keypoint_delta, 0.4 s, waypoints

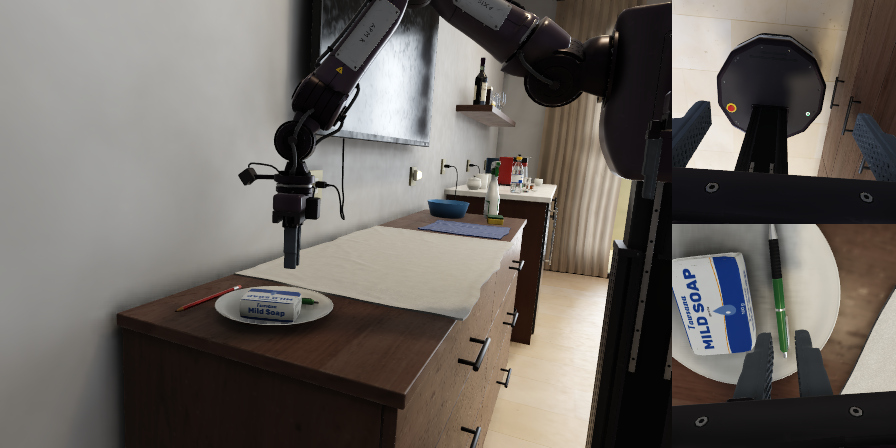R -69 196 805, 0 100 0, 13 0 99, 17. L 450 29 557, 0 100 0, -90 0 44, 110. Camera 1083, 1 16 99, 100 -5 0

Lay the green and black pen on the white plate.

R563458508496501451509501550 L501500500499499500499500500
